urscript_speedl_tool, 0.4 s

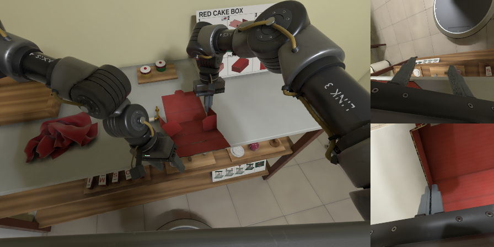R 92 539 468, 5 96 -27, -97 -1 -22, 1. L -44 493 198, 40 91 -14, -88 42 22, 65. Base. Camera 588, 0 81 59, 100 0 0

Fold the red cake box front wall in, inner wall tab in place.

speedl(in_tool([-0.002, 0.001, -0.012, 0.00, 0.00, 0.00]), a=5) # right
rq_move(254) # right
speedl(in_tool([-0.111, 0.001, -0.092, -0.11, -0.25, -0.02]), a=5) # left
rq_move(104) # left
set_base([0.000, 0.000, 0.000])
